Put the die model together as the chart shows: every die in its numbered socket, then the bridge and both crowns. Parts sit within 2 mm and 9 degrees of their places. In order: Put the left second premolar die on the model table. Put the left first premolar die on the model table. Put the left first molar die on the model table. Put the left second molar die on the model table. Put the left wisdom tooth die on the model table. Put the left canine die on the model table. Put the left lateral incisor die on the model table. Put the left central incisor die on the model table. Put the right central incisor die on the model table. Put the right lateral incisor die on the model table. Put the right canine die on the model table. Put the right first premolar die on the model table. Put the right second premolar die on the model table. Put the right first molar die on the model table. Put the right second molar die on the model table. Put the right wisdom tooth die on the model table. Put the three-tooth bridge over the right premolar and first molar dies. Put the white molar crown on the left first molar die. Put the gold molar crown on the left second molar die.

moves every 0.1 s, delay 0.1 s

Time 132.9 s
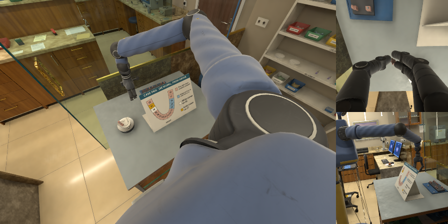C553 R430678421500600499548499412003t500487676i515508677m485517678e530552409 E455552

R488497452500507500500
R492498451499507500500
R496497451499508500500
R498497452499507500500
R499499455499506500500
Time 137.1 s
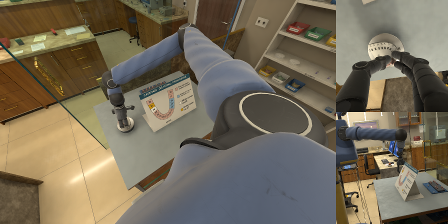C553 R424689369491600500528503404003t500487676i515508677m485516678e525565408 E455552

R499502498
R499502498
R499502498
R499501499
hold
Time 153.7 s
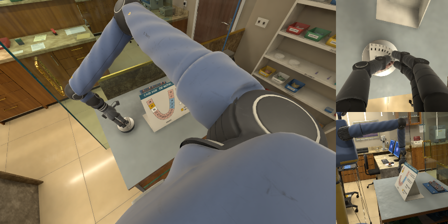C552 R425688370544590502555475420003t500486677i515508677m485515679e466539389 E455552

R500502498
hold
hold
R500499499
hold
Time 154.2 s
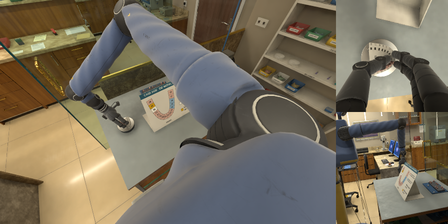C552 R425689370544590502555475420003t500486677i515508677m485515679e466540389 E455552

hold
hold
hold
R499499498501500499500
R499500498501500497500
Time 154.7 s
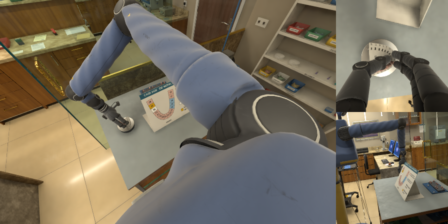C552 R425689370544590502555475420003t500486677i515508677m485515679e466540389 E455552

R498500498501500495500
R498500498501500495500
R499500499501500496500
hold
R500500498501500498500t500503499m500494498
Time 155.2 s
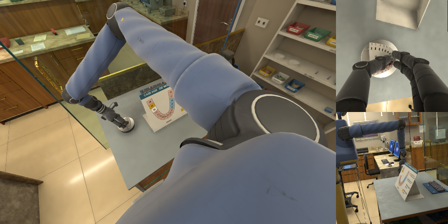C552 R424690370550586503553472420003t500486677i515508677m485515679e460542385 E455552

Rt500501499m500498499
Rt500499500i500501500m500501500
Rt500498500i500503500m500502500
Rt500497500i500504500m500503500
Rt500496500i500505500m500504500
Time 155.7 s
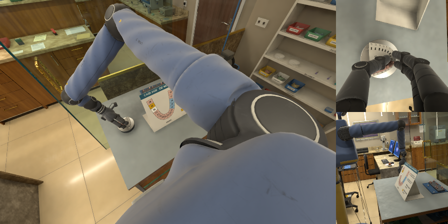C552 R424690370552586504553472420006t500484677i515509677m485517679e458542384 E455552

Rt500494500i500508501
Rt500494500m500502499
Rt500495500i500505501m500500499
hold
hold
Ri500501500
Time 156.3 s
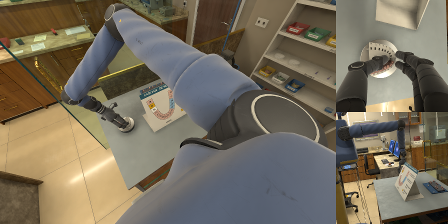C552 R424690370552586504553472420018t500479676i515518678m485519678e458542384 E455552

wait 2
R501494499
R501489499t500498501e502492501
R500482499t500501500e501487500
R500477501500500500500t500502500
R501476507500500501500
R504482513499499502500
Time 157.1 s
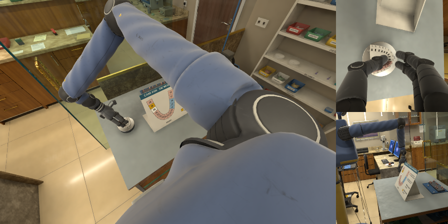C552 R424684370551586504553472420018t500478677i515519678m485519678e460537385 E455552

R506485523499498503500
R508488531499497504500
R510491541499496506500
R511494548498495508500e535489517
R512498552498494508500
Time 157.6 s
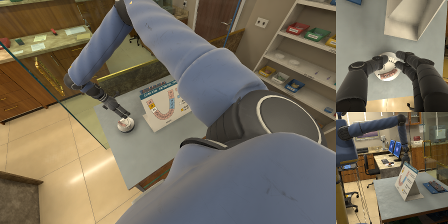C552 R428677387544590505559475423017t500479677i515519678m485519678e475529393 E455552

R512499554498494509500
R512501555498494509500e544506520
R513503555498494509500e548516521
R513504555498494509500e551527521
R513505556498495509500e546525517
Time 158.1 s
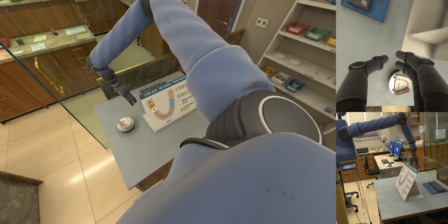C553 R433678413531595504569480431017t500479677i515519678m485519678e493529401 E455552

R513506556497495509500e540523513
R512506553497494509500e534523510
R511506550498494508500e529527508
R510507547498495508500e523527506
R510508543498496507500e513522503
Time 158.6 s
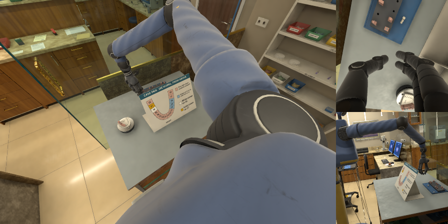C553 R439682442516599500578487439017t500479677i515519678m485519678e513541407 E455552

R509507539498496506500e504517501
R507507533498496505500
R506506529499497505500
R505509523499497504500
R505508520500498503500e493520500
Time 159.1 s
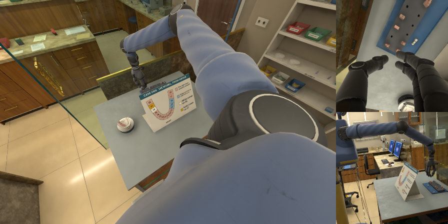C553 R444687463506600495584493446017t500479677i515519678m485519678e516550408 E455552

R503508515500499502500e492522498
R503508510e492520497
R502506504e490515499
R501504500e492511498
Re494508498
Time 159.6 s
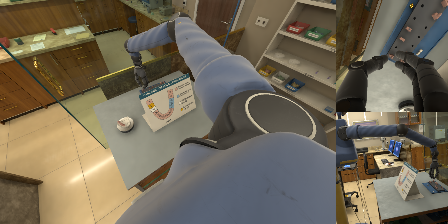C553 R445692469504600494585494447017t500479677i515519678m485519678e515556407 E455552

hold
hold
hold
hold
R500500498
R500503498
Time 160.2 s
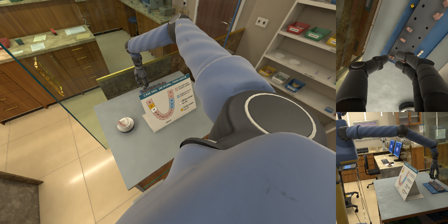C553 R445693470504600495585494447017t500479677i515519678m485519678e515556407 E455552

R501507498500499500500
R501510498
R501510498500499500500
R500509498
R500506498
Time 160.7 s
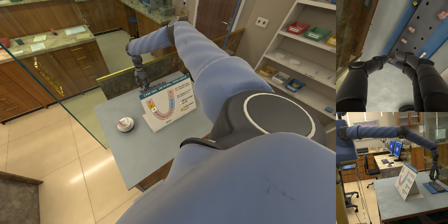C553 R445697470504600494585494448017t500479677i515519678m485519678e514559407 E455552

R500505498
R500502498
R500501498
hold
Rt500505500i500495500m500495500
